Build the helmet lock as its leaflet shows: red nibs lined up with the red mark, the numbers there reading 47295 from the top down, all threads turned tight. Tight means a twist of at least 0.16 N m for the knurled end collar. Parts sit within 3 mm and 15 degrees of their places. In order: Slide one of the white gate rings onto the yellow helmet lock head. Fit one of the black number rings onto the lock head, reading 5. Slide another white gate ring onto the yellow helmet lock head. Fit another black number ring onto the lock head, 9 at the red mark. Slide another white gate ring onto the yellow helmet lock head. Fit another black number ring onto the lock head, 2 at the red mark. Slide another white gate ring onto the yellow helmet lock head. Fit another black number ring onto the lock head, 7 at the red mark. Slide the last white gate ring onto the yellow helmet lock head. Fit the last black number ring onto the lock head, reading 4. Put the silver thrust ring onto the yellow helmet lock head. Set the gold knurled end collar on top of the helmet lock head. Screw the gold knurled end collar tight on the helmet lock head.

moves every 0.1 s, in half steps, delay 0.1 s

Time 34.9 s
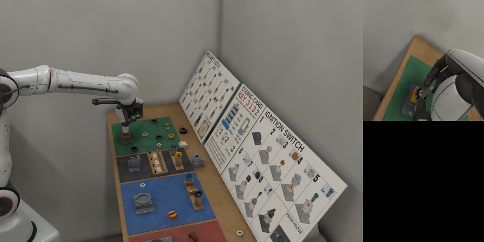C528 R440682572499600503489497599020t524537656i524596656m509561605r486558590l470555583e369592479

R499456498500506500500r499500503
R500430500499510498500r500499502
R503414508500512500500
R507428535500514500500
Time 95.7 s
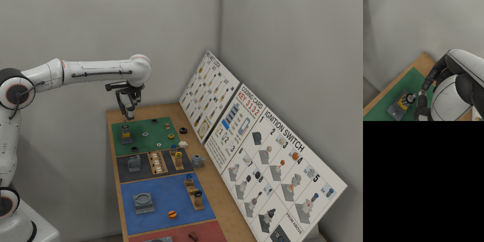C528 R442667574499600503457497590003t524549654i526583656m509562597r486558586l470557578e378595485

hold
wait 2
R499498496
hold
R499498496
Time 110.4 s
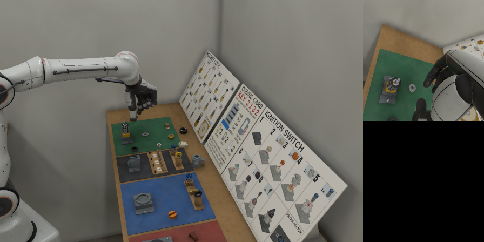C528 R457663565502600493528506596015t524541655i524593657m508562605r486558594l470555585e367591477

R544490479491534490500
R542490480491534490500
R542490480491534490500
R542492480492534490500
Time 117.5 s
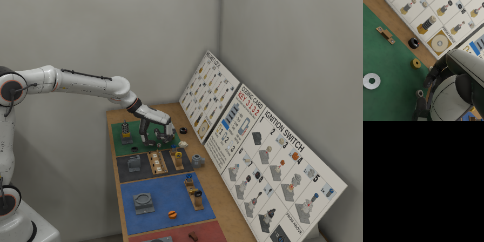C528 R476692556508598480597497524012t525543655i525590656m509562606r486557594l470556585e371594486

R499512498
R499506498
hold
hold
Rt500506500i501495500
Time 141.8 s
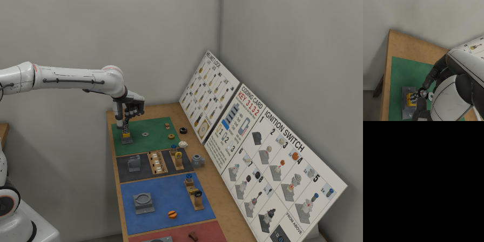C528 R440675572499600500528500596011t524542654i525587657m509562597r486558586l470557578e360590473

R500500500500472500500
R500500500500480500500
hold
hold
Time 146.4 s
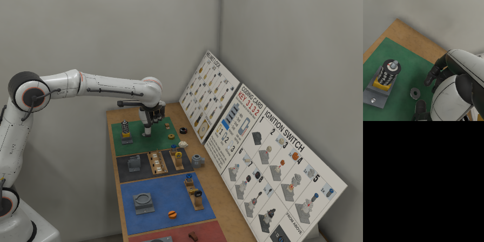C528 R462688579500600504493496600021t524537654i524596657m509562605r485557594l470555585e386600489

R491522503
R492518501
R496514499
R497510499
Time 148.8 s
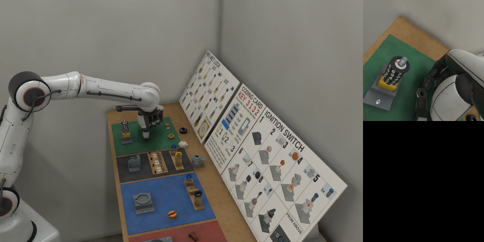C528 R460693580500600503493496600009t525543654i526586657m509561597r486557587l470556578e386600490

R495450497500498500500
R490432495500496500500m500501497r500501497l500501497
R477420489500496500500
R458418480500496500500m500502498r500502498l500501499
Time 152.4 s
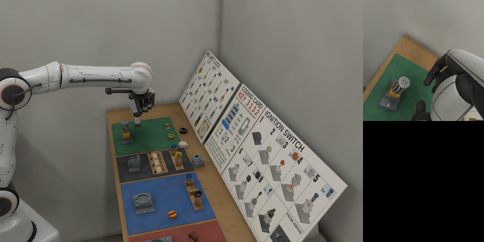C528 R458674572499600503490497599022t524536654i524597657m509562605r486555591l469557580e380596484

R589532496501504497500r500501502l500500502
R590532498501504497500l500500502
R590532498501504497500r500501502l500500502
R582532498
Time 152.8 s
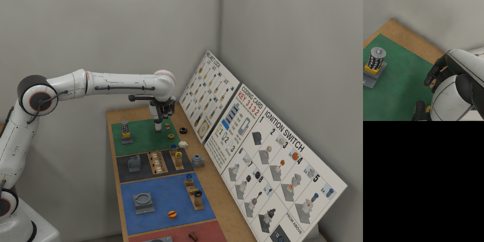C528 R478681572499600503492497600022t524536654i524597657m509562605r486556593l469556583e396605490

R575530496501504497500l501499501
R552528498l501499501
R531524498
R513512500l500500501
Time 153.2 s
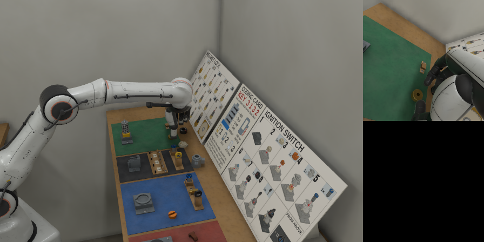C528 R490688571499600503493497600022t524536654i524597657m509562605r486557594l470556584e406613492

hold
hold
R497498499
hold
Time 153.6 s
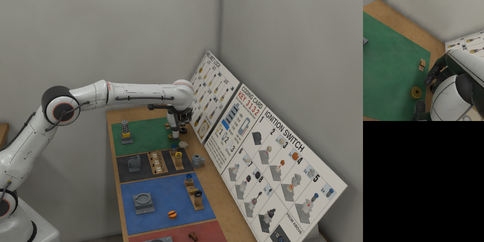C528 R491688572500600504493496600022t524536654i524597657m509562605r486557594l470556585e406613492

hold
R498496501
hold
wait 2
R490508501
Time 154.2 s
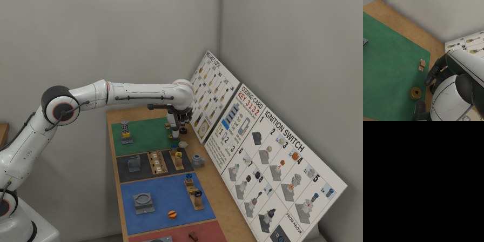C528 R491688572500600504493496600022t524536654i524597657m509562605r486557594l470556585e406613492

R484516503
R486518502
R494516500
R497516499
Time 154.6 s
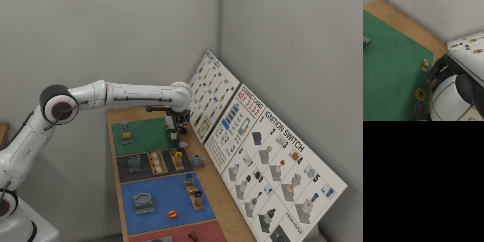C528 R489691572500600504493496600022t524536654i524597657m509562605r486557594l470556585e405612492

R500514500
R499508498
hold
hold
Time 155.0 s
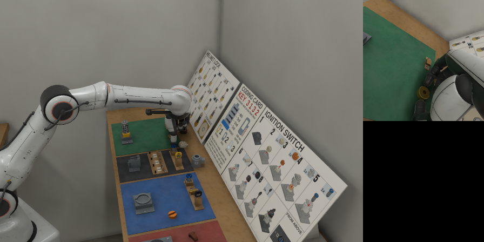C528 R489694572500600504493496600021t524536654i524597656m509562605r486557594l470556585e405612493

Rt500500501
Rt500503501i500497500
Rt500505500i500495500
R498500501i500495500
Rt500503500i500495500
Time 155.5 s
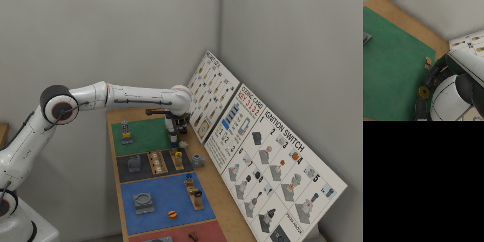C528 R489694572500600504493496600015t524541654i524592656m509562605r486557594l470556585e405612493

Ri500495500
Rt500502500i500495500
Rt500498500i500499500
Rt500501499i500498499m500500498r500501497l500500498
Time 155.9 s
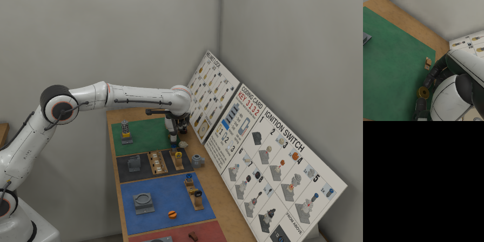C528 R489694573500600504493496600013t524541654i525589657m509562605r486557594l470556585e405612493

Rt500502499m500499495r500500496l501500496
R499492498t501504499i501496499r500500496
R499482498m500500495r500500496l501501496
R497474499500494500500t501504499m500500495r499500496l501501496
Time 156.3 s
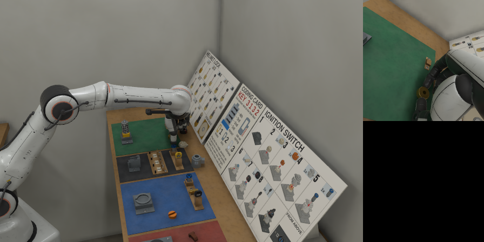C528 R489693572500600504493496600012t524542654i525588656m509561599r486557589l470556580e405612492

R496468499500488500500m500500496r499500496
R485458501500480500500i500496499m500500496r500501496l500501497
R475448500500472500500m500501496l500501497
R460452501500468500500
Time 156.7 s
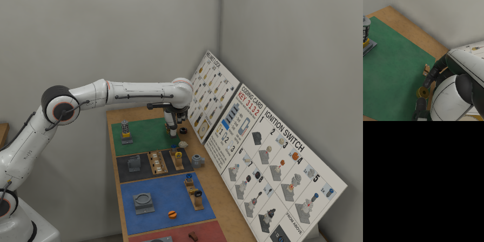C528 R486684573500600504479496598012t525542654i525588657m509562593r486558584l470558576e406613493

R448460502499466503500m500501498r499502498l500501498
R440464503499464503500
R438464504499464503500
R435464502499464503500
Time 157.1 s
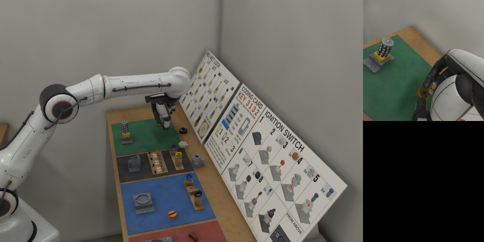C528 R474676573500600504454496589012t525542654i525588657m509563592r486559582l469559574e403612494

R437464502499464503500
R438466504499466503500
R440466503497466503500
R435466502497464503500
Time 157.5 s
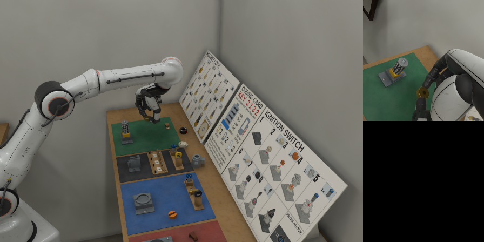C528 R461669574499600503432497574012t525542654i525588657m509563591r486559582l469559574e400610496

R437468502499464503500
R435468502499464503500
R437474502497466503500
R440492503497468503500
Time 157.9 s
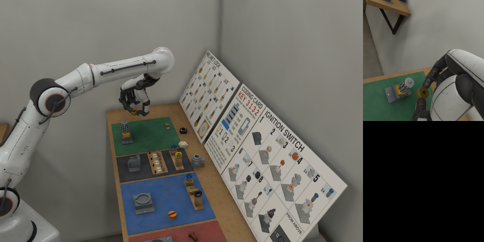C528 R447663574499600503415497553012t525542654i525588657m509563591r486559582l469559574e396608499

R452510501497472503500
R468520500497478503500
R485524499499484503500
R496516499499492503500
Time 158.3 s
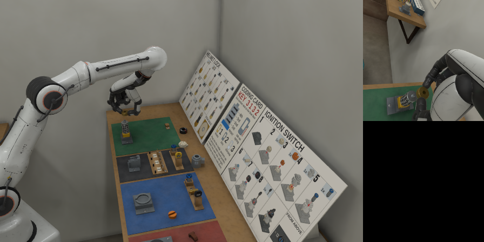C528 R441666575498600502407497538012t525542654i525588657m509563591r486559582l469559574e394608501

hold
Rt500503499r500501500
Rt500502500i501498499m500500502r500500501l501499501
Rm500500503r500500502l501499502
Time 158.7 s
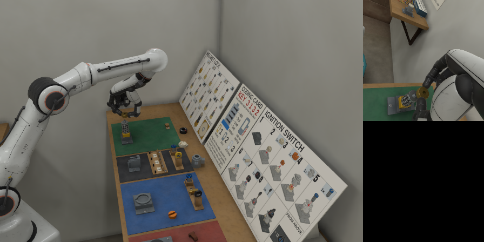C528 R440667575497600501407497537012t524542654i525588657m509563592r486560582l469558574e395609501

Rm500500503r500499503l501499503
Rm500500503
R499500496
hold
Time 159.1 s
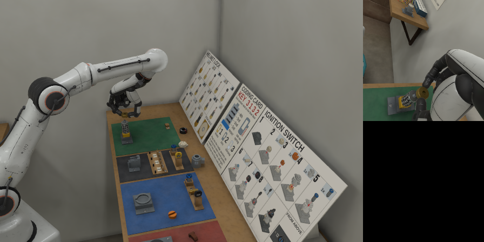C528 R440667575497600501407497537013t524541655i525588657m509563596r486559585l470557577e395609501

R501498497
hold
R499498498
R496502495
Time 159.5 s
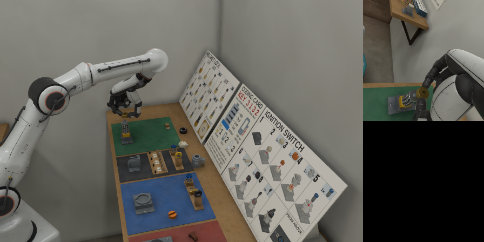C528 R441667575497600501407497537013t524541655i525588657m509563596r486559585l470557577e395609501

R495508491
R497510491
R497508492
R499506496
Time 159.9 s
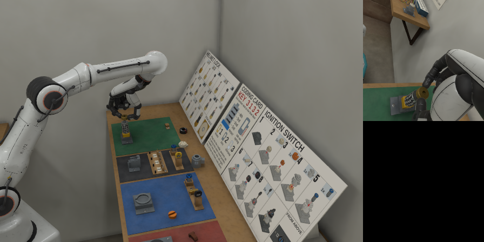C528 R440669573497600501407497537013t524541655i525588657m509563596r486559585l470557577e394608500

R497506499
R497506499
R499508498
R499506498500514500500
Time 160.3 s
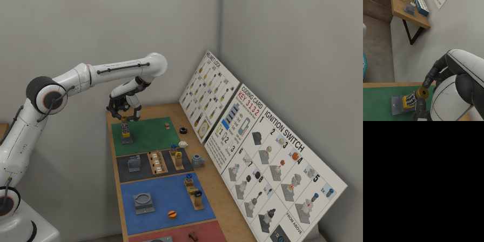C528 R440671573497600501407497537013t524541655i525588657m509563596r486559585l470557577e394608500

R501502497500538500500
R501498496502560499500
R501498496502576499500
R503496495501586497500t501503499
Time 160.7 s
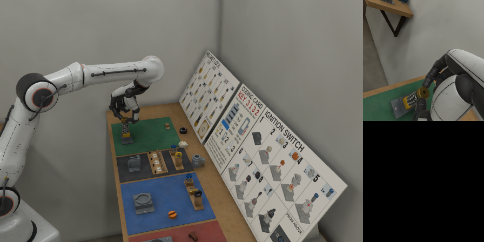C528 R440672573497600501430497571012t524542655i526588656m509563596r486559585l470557577e386600492

R503496495503590497500i500497499m500500499
R500498494505588496500t502504499m500500498r500501498l500500499
R500496494505582496500i500496499m500500497r500501497l500501498
R498496494503576495500t501504499m500500497
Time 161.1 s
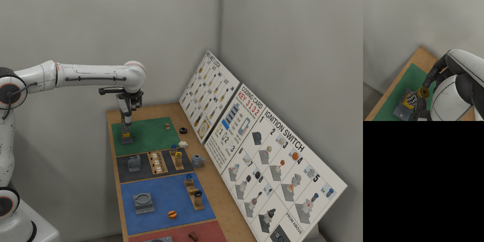C528 R441672573498600503487497599012t525542655i525588656m509563594r486559584l469558576e369592479

R498498494501568496500
R499496496503560495500r500501499l500500499
R499498496501554496500
R497498497501550496500
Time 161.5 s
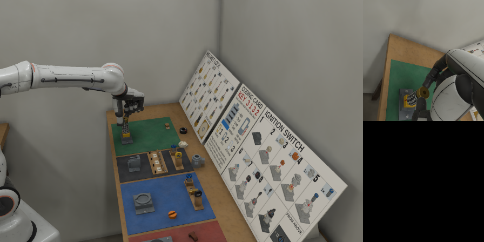C528 R441672572500600503534497594011t525542655i525587657m509563592r486560582l469558574e357589471

R497498497501546497500
R497498497499544498500
R497498499499544498500
R497498499499544496500
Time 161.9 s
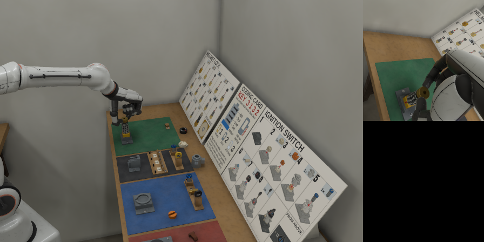C528 R441672572501600503564497576011t525542655i525587657m509563592r486560582l469558574e353589467

R497498497499544496500
R497498497499544498500
R497498499497548499500
R497498499497550499500
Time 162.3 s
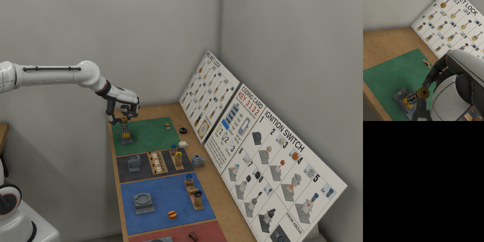C528 R440671571502600503587497549011t525542655i525587657m509563592r486560582l469558574e352589467

R497498499497560499500
R497498499497574499500
R498498501497582499500
R498498501497588499500
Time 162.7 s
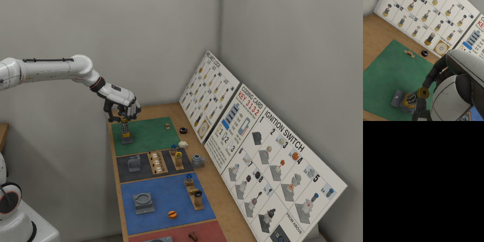C528 R440671571503600502600497498012t525542655i525587657m509563592r486560582l469558574e356590476

R498498501496590499500
R496498501496592501500
R496500501496588501500
R496500501496580501500
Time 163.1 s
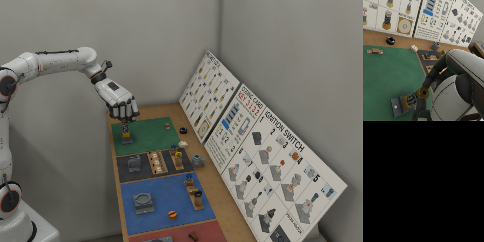C528 R439671571504600499577497436012t525542655i525587657m509563592r486560582l469558574e365595496

R498500501497570503500
R498500501499558503500
R498500501499546503500
R497498499499528503500
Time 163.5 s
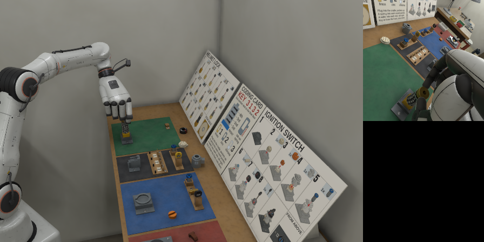C528 R439672572502600498541497409012t525542655i525587657m509563592r486560582l469558574e373603509

R499498498499512503500
R499498498
hold
Rm500501499
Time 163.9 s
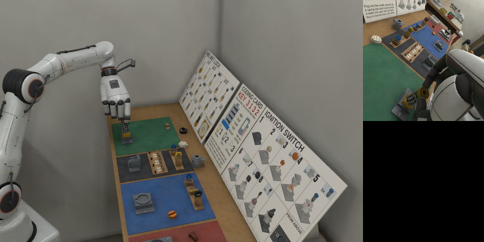C528 R439672572501600497536497407012t525542655i525587657m509563592r486560582l469558574e374604511

Rt500502499i500498499m500500499
R499498498500498500500t500499500i500501500m500499500
R499498498500486500500m500499501
R501498496500468500500t500498500i500502500
R501496496502448499500t500497500i500502500
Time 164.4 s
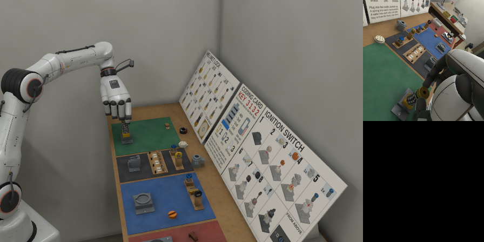C528 R439672572501600497547496412014t524541655i525589657m509562592r486560582l469558574e372602508

R501496496502430499500t500497500i500502500
R501496496502418499500t500499500i500503500m500500501r500499501l500500501
R501496497502412499500t500501500m500500506r500499503l500500504
R501496497504410499500t500502500m500500509l500500505
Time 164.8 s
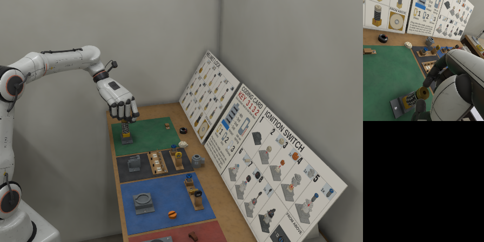C528 R440672571502600497589497454017t524539655i525593657m509562595r486559584l469558576e363593491

R501496497504410499500m500500508r500496505l501498507
R499496496504408499500m499500506r500497505l501497505
R499496498504420499500r500498505l501498504
R501496497506428498500m500500502
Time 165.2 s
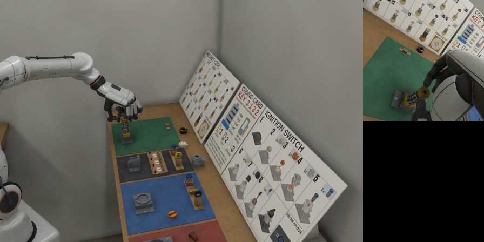C528 R440672572503600499598498518016t524540655i525593657m509562604r486556590l469555583e355589473

R501496497504434501500r500500503
R501494497504442501500m500500501r500501502l501500501
R502496499504450499500r500501502
R501496497504452499500
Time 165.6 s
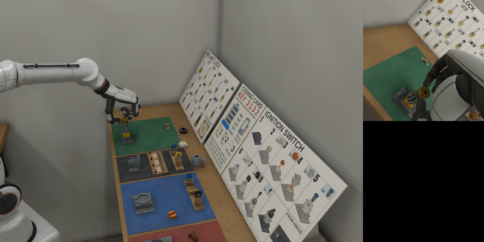C528 R440671572503600500580497560016t524540655i525593657m509562605r486556593l470555585e352589467

R501498497504454501500
R504498499504458501500
R504498499503458501500
R501496497503456501500
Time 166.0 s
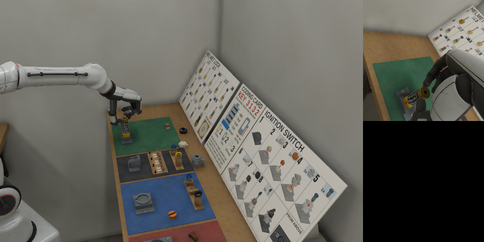C528 R440671572503600502555497583016t524540655i525593657m509562605r486557593l470555585e353589468

R500498500503454501500
R500498500501452502500
R502498499501444502500
R500498500503438503500
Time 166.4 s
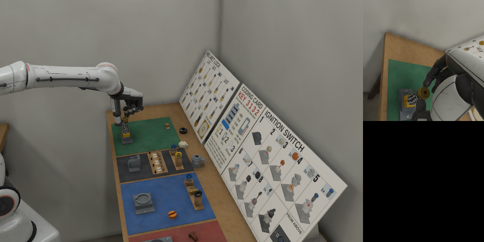C528 R440671572502600503520497598016t524540655i525593657m509562605r486557593l470555585e359590472

R500500500501432504500
R500500500499426504500
R500498500499418504500
R500498500501414504500
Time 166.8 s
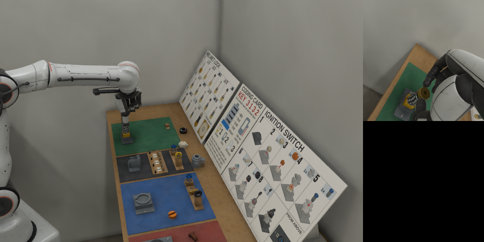C528 R440671572500600503464497593016t524540655i525593657m509562605r486557593l470555585e373593482

R500500500499412503500
R500500500497416503500
R498500501497428505500
R497500499497440505500
